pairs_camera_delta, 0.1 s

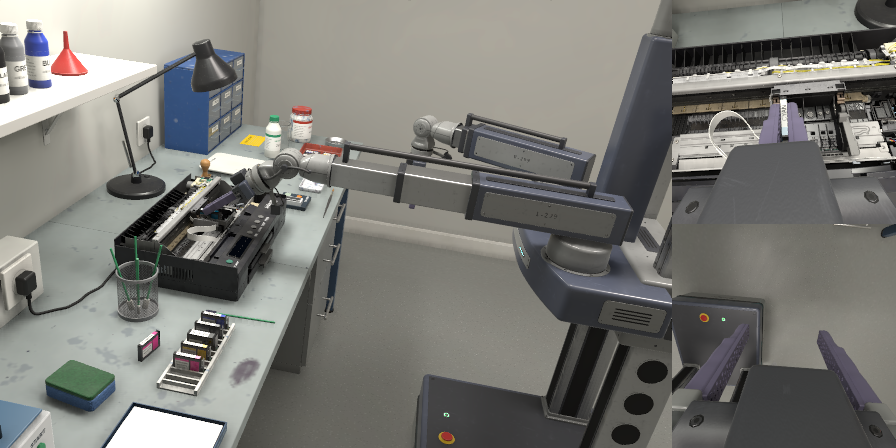R 244 -78 1891, -11 90 43, 16 -41 90, 80. L -308 -37 1450, -84 43 34, 16 -41 90, 7. Camera 1536, 11 -90 -43

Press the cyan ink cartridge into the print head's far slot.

R: position x=+0 y=-1 z=+0 rotation rx=+0.0 ry=+0.0 rz=+0.1 | L: position x=+1 y=-3 z=-1 rotation rx=+0.1 ry=-0.3 rz=+0.4 grip=+15
